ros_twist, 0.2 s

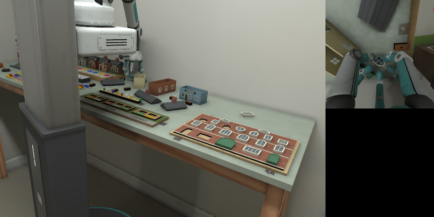R 515 446 885, 0 0 -100, 71 71 0, 39, tips 0 -30 146, 23 -8 145, 16 22 146, -15 21 145, -24 -8 145. Base. Camera -316 -819 1244, 61 71 -35, 77 -63 6

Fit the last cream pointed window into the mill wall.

twist: {linear: {x: 0.001, y: -0.002, z: -0.017}, angular: {x: 0.00, y: 0.00, z: 0.00}}
gripper: {position: 0.041}
thumb: {thumb_x: 0.000, thumb_y: -0.004, thumb_z: 0.005}
index: {index_x: 0.014, index_y: -0.006, index_z: 0.006}
middle: {middle_x: 0.003, middle_y: 0.002, middle_z: 0.005}
ring: {ring_x: -0.002, ring_y: 0.003, ring_z: 0.006}
little: {little_x: -0.008, little_y: -0.001, little_z: 0.006}
cmd_vel: {linear: {x: 0.000, y: 0.000}, angular: {z: 0.00}}
